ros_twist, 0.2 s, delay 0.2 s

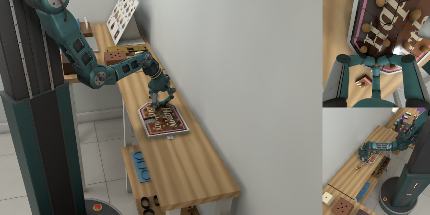R 105 456 13, 0 0 -100, -60 -80 0, 8, tips 0 -12 135, 11 6 135, -11 6 135. Base. Camera 1023 -498 856, -58 61 -54, 71 70 3

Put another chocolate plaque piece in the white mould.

twist: {linear: {x: -0.001, y: -0.001, z: 0.016}, angular: {x: 0.00, y: 0.00, z: 0.00}}
gripper: {position: 0.014}
thumb: {thumb_x: 0.000, thumb_y: -0.012, thumb_z: 0.002}
index: {index_x: 0.009, index_y: 0.007, index_z: 0.001}
middle: {middle_x: -0.009, middle_y: 0.005, middle_z: 0.001}
cmd_vel: {linear: {x: 0.000, y: 0.000}, angular: {z: 0.00}}
